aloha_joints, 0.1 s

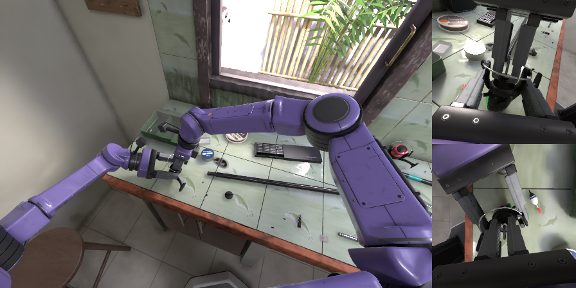R joints 100 10 61 77 107 55 -34, 528 66 75, -1 38 -92, 95 -28 -12, 15. L joints 54 43 106 76 120 70 -111, 529 80 55, -9 -92 -39, -100 8 4, 62. Torso joints 706. Base. Head -9 50. Camera 125 -11 658, 63 -10 -77, -15 -99 0
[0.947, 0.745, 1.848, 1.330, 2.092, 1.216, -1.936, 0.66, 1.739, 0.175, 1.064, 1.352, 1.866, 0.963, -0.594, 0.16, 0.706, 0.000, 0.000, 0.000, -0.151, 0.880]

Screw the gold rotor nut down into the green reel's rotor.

[0.947, 0.744, 1.848, 1.327, 2.090, 1.217, -1.938, 0.55, 1.709, 0.190, 1.105, 1.351, 1.805, 0.988, -1.136, 0.16, 0.706, 0.000, 0.000, 0.000, -0.151, 0.880]
